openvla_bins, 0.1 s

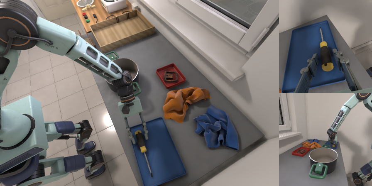R -1 204 630, 27 94 20, -95 29 -11, 47. Base. Camera 680, -7 -52 -85

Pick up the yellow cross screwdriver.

128 129 129 127 128 128 88 128 128 128
